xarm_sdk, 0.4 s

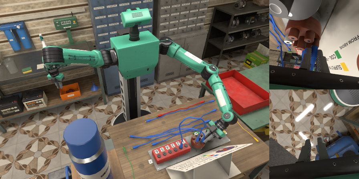R -38 -618 239, 1 0 -100, 50 87 1, 17. L 743 197 121, -1 -71 -71, 100 -1 0, 15. Base. Camera 1209 -430 1128, -72 26 -65, 36 93 -3
right.set_servo_cartesian([-38.4, -618.2, 238.9, 179.7, 0.2, 150.0])
right.set_gripper_position(134)
left.set_servo_cartesian([743.2, 197.5, 120.7, 179.8, 45.1, 89.1])
left.set_gripper_position(113)
base.move(0.0, 0.0, 0.0)

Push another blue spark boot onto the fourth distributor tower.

right.set_servo_cartesian([-37.3, -618.1, 239.4, 179.7, 0.2, 150.0])
left.set_servo_cartesian([742.3, 197.0, 120.7, 180.1, 44.4, 89.3])
left.set_gripper_position(229)
base.move(0.2, -0.2, 0.0)
